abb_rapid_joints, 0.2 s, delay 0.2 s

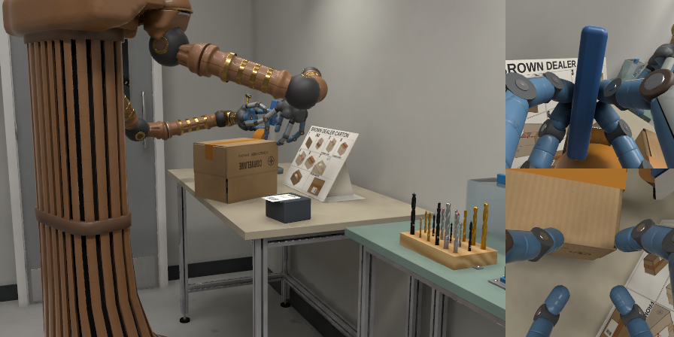R joints 64 71 -87 106 99 -74 76, 653 -209 252, 2 58 -81, 79 -51 -34, 75, tips 0 -48 179, 47 0 179, 0 46 179, -46 0 179. L joints 32 42 -55 74 123 -59 74, 817 -22 312, 18 -98 7, -42 -1 91, 23, tips 0 20 176, 24 -6 177, 12 -22 177, -12 5 172. Torso joints 462. Base. Camera -989 -1643 467, 71 68 -16, 69 -72 0
T_ROB_R: MoveAbsJ [64.4,71.1,-86.6,106.3,99.1,-74.1,76.3], vmax, fine, tool0;
T_ROB_R: g_MoveTo 75.0;
T_ROB_R: Set_thumb [0.0,-48.4,179.2];
T_ROB_R: Set_index [47.1,0.1,179.0];
T_ROB_R: Set_middle [0.1,46.2,178.8];
T_ROB_R: Set_ring [-46.2,0.0,178.8];
T_ROB_L: MoveAbsJ [32.2,42.0,-55.1,73.9,123.0,-58.5,73.6], vmax, fine, tool0;
T_ROB_L: g_MoveTo 22.8;
T_ROB_L: Set_thumb [0.0,20.0,176.1];
T_ROB_L: Set_index [24.2,-6.5,177.2];
T_ROB_L: Set_middle [12.0,-22.4,176.9];
T_ROB_L: Set_ring [-12.1,4.7,171.5];
Set_torso [462.2];
Set_base [0.0,0.0,0.0];

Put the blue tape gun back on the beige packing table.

T_ROB_R: MoveAbsJ [69.8,65.4,-84.9,107.0,103.5,-75.1,57.3], vmax, fine, tool0;
T_ROB_R: g_MoveTo 49.3;
T_ROB_R: Set_thumb [0.0,-39.1,176.8];
T_ROB_R: Set_index [35.8,0.1,175.8];
T_ROB_R: Set_middle [0.1,35.6,175.7];
T_ROB_R: Set_ring [-35.7,0.0,175.7];
T_ROB_L: MoveAbsJ [35.4,44.9,-57.9,73.0,113.7,-65.7,55.0], vmax, fine, tool0;
T_ROB_L: g_MoveTo 7.7;
T_ROB_L: Set_thumb [0.0,5.8,167.7];
T_ROB_L: Set_index [0.7,1.7,163.6];
T_ROB_L: Set_middle [3.6,2.6,161.9];
T_ROB_L: Set_ring [2.6,-1.9,162.8];
Set_base [-0.2,0.0,0.0];
